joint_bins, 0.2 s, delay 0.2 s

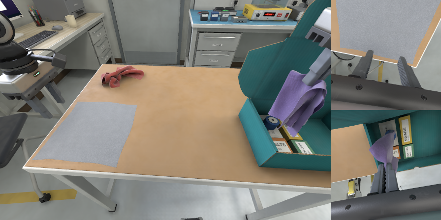R joints 136 70 -112 110 112 -105 47, 360 -332 224, 0 0 -100, -12 -99 0, 3. L joints 108 63 -104 107 99 -90 -54, 422 300 112, 0 0 -100, -99 12 0, 50. Torso joints 318. Base. Head -3 46. Camera 121 -4 392, 70 -4 -72, -5 -100 0

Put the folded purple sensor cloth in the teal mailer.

124 140 126 128 117 128 116 0 128 128 128 128 128 128 128 116 128 128 128 128 128 128
